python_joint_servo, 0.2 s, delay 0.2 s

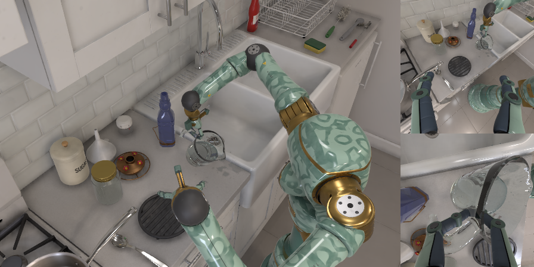R joints -38 102 14 105 -88 70 72, 292 -389 129, -10 -4 -99, -62 79 3, 0, tips 0 -2 91, 0 6 95. L joints 76 35 -36 99 -73 90 -109, 391 50 404, 3 -77 -64, -99 -9 7, 83, tips 0 50 96, 0 -49 97. Torso joints 525. Camera 439 616 1128, -11 -71 -70, -99 15 1
right.servo_j([-0.655, 1.783, 0.248, 1.838, -1.529, 1.214, 1.261])
right.gripper.move(0.000)
right.move_thumb(0.000, -0.002, 0.091)
right.move_index(0.000, 0.006, 0.095)
left.servo_j([1.329, 0.619, -0.637, 1.722, -1.276, 1.578, -1.898])
left.gripper.move(0.083)
left.move_thumb(0.000, 0.050, 0.096)
left.move_index(0.000, -0.049, 0.097)
torso.move(0.525)

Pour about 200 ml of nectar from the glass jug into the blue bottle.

right.servo_j([-0.683, 1.807, 0.266, 1.808, -1.490, 1.201, 1.186])
right.move_thumb(0.000, 0.019, 0.072)
right.move_index(0.000, -0.027, 0.054)
